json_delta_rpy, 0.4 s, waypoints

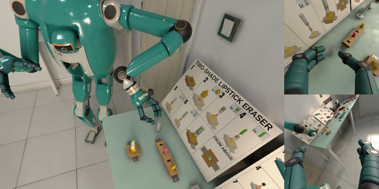R 391 -47 214, 33 89 -32, 80 -44 -41, 126, tips 0 -75 146, 12 74 147, -12 74 147. L 356 496 78, 26 66 -70, 93 -36 0, 32, tips 0 25 146, 12 -23 147, -12 -24 147. Base. Camera 794 500 615, -73 -11 -68, -18 98 4

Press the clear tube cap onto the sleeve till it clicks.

{"right": {"position": {"x": -0.1, "y": 0.1, "z": 0.2}}, "left": {"position": {"x": 6.5, "y": 18.9, "z": -29.0}, "rotation": {"roll": 0.3, "pitch": -0.3, "yaw": 0.4}, "thumb": {"thumb_x": 0.0, "thumb_y": 0.6, "thumb_z": 0.0}, "index": {"index_x": 0.0, "index_y": -0.1, "index_z": -0.1}, "middle": {"middle_x": 0.0, "middle_y": -0.1, "middle_z": -0.1}}, "base": {"forward": 0.1, "left": 0.0, "turn_left": 0.0}}
